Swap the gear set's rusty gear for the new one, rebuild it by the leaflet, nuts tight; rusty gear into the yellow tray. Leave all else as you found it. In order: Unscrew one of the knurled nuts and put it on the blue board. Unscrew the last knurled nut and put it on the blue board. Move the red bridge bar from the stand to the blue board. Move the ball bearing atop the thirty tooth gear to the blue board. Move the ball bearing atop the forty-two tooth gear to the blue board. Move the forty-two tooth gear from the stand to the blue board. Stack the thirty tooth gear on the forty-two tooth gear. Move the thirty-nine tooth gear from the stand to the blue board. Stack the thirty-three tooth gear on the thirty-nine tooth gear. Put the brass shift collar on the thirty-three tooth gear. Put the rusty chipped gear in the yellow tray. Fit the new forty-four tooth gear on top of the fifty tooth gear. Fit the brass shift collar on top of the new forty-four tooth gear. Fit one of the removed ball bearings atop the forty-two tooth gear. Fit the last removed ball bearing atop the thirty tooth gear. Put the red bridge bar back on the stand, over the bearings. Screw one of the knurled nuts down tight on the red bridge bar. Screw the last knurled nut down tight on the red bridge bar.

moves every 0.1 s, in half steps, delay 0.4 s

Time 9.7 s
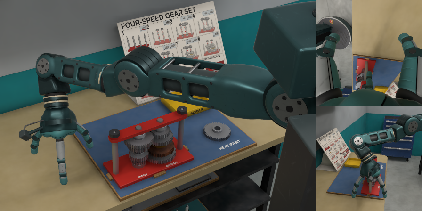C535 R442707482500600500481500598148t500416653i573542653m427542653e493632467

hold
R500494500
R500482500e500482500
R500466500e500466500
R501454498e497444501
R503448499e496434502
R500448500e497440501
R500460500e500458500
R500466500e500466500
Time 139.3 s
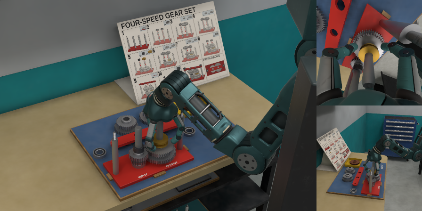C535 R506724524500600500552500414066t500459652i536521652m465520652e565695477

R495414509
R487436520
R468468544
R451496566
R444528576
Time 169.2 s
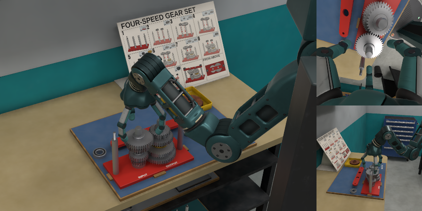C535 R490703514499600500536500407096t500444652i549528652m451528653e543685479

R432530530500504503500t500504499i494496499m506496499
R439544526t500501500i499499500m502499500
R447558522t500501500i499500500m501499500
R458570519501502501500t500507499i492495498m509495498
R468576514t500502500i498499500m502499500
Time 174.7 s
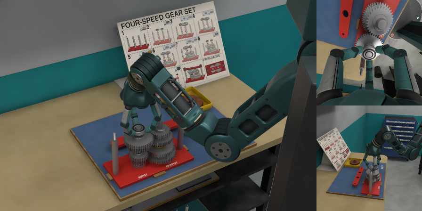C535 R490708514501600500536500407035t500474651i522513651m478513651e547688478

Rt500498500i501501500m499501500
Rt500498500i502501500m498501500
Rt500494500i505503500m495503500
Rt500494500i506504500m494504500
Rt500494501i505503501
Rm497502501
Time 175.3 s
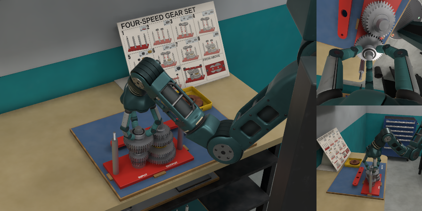C535 R490709514500600500536500407040t500471652i525514652m475514652e548688478

Ri502501501
R500496500500498500500
R501478501
R505460507499500501500
R517458529500504500500
R531466552500506500500
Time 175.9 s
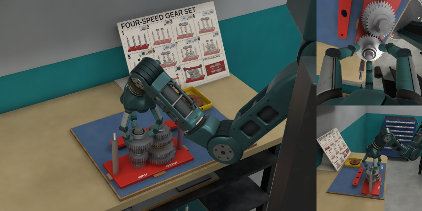C535 R490709514501600500536500407055t500464653i531518653m469518653e548688478

R546480571500506500500
R557494586500506500500
R565508589500508500500
R568522583500508500500
R566544568500506500500
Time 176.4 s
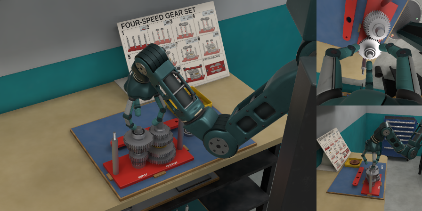C535 R495701522500600500534500406055t500464653i531518653m469518653e547686484

R561566555501506499500
R560578547503506500500
R560582541501506501500
R560582538
R557578538501504499500
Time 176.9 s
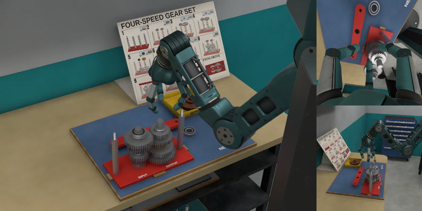C535 R512707543500600499528499404055t500464653i531518653m469518653e558689491

R545562530501504499500
R531540520501504501500
R515520508
R506508503
hold
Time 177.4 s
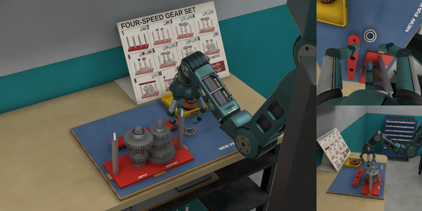C535 R528729554501600499523499403055t500464653i531518653m469518653e569694488

hold
hold
hold
R500520500
R501538499t500503500i497498500m503498500
R501538499t500509500i492496500m508496500
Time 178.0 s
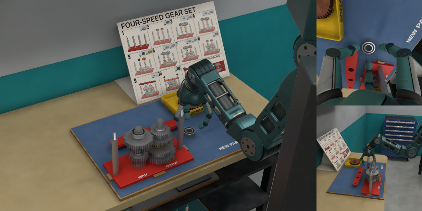C535 R531733556500600500522500403055t500464653i531518653m469518653e571694487

R500528500t500512500i489494500m511494500
R500516500t500502499i497498499m503498499
Rt500506497i492495496m508495496
Rt500510495i488493493m513492493
Rt500511496i486492494m514492494
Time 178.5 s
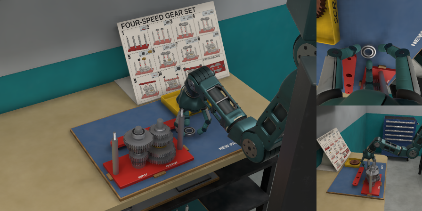C535 R531740556500600500522500403041t500471653i525515653m475515653e572695486

R500500500t500512496i486492494m515491494
Rt500513495i484491493m517490492
R499496499t500514495i483490492m518490492
R497478497
R491456495500498500500
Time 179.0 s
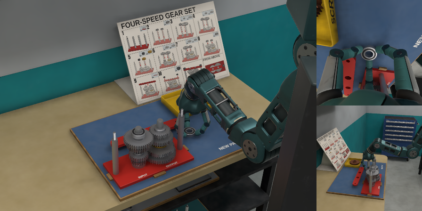C535 R531741556500600500522500403036t500473651i522513651m477513651e572695485

R477434487500494500500
R462420476500490500500
R452414467500488500500
R450412463499488499500
R453412460499490499500
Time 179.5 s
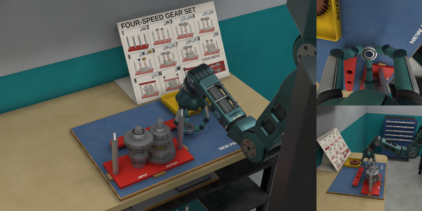C535 R528730554500600500525500403035t500474651i522513651m478513651e570694486

R455414457499490499500
R458424451500488500500
R462436444500486500500
R465460431499484499500
R468482422497484500500
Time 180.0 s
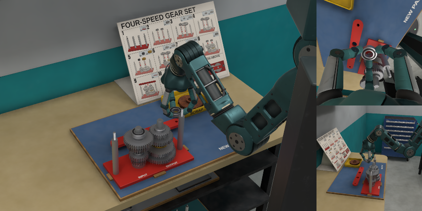C535 R515707543500600501535500406035t500474651i522513651m478513651e560690490

R474496433497486500500
R484498453500490500500
R493500475
hold
R500500500497500500500
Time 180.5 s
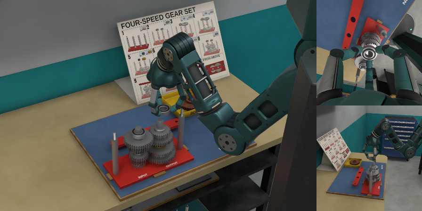C535 R507700527500600500547500412035t500474651i522513651m478513651e553689485

hold
hold
hold
R500512500
R500524500
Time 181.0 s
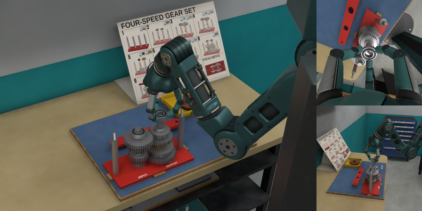C535 R506700523500600500549500413035t500474651i522513651m478513651e553689484

R501534499
R501536499
R501532499
R501524499t500511496i488493495m513492494
R501512499t500504499i496497499m505497499
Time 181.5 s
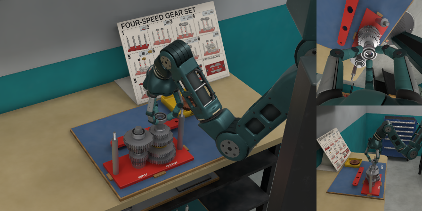C535 R506704523500600500548500413035t500474651i522513651m478513651e556691482

Rt500499500i501500500m499500500
Rt500499500
Rt500498500i501501500m499501500
Rt500498500i502501500m498501500
Rt500494500i505503500m494503500
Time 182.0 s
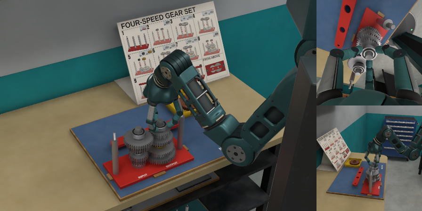C535 R506709523500600500548500413040t500471652i524514651m476514652e558692481

Rt500493500i506504500m493504500
Rt500495500
Ri504502501
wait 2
R500496500t500497500i504502500m497502500
R499480501t500493500i507504500m494504500
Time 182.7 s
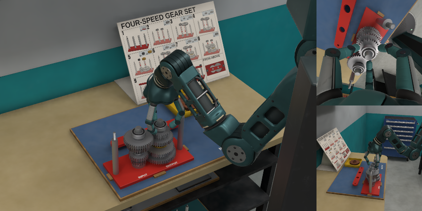C535 R506709523500600500548500413055t500464652i531518652m469518652e558692480

R497462506
R492458520
R485466540500498500500
R477490561
R477518571
R480550560500498500500
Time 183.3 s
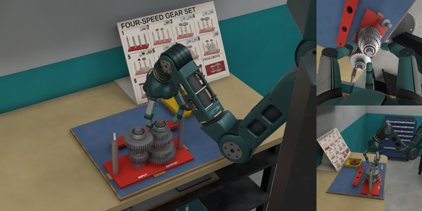C535 R505703525500600500548500413068t500458652i537521652m463521652e554690484

R485576546
R488592537
R488594535
R489576527
R492552520
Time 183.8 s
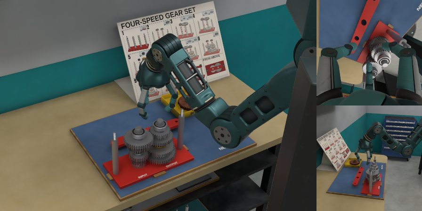C535 R500710540501600499550499413069t500457652i538522652m463521652e552687490

R496528510
R500510503
hold
hold
hold
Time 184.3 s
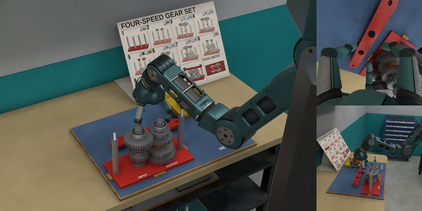C535 R497727547500600499550499413070t500457652i538522652m463521652e554687491

hold
R500514500
R500528500
R501538499
R500540500t500502500i498499500m502499500
R500532500t500508500i493496500m507496500
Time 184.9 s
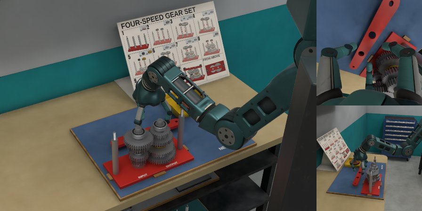C535 R497728547500600500550500413070t500457652i538522652m463521652e555688491

R500520500t500511500i490494500m510494500
R500510500t500511500i490494500m510494500
R500502500500498500500t500501500i499499500m501500500
Rt500501499i498499499m502499499
Rt500505497i494496497m506497497
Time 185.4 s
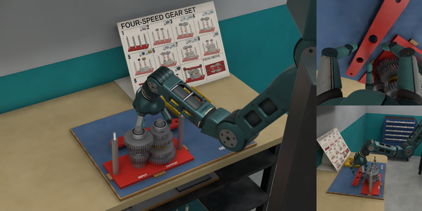C535 R497737547500600499550499413061t500462652i534520652m466520652e556689490

Rt500508497i491495496m509495496
R500500500t500510498i489494497m510494497
Rt500510498i491495498m508496498
Ri493496498m506496499
R500496500t500511497
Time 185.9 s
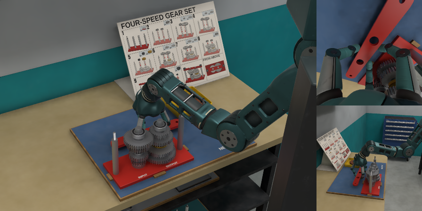C535 R497738547500600500551500414047t500466652i527516651m473515651e556689490

R500480497
R500456492
R500428479
R501408466i495496498m505496498
R504400460i495495498m504496498
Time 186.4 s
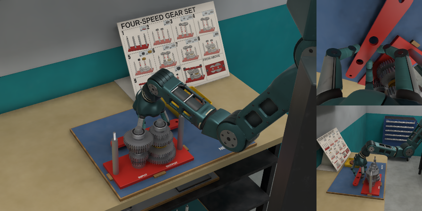C535 R497737547500600499551499414043t500466652i524514651m476514651e556689489

R502398459i495495498m504495498
R503402455i496495498m504495498
R504412447i496495498m504495498
R505434429i496495498m504495498
R506458416500498500500i496494498m504495498
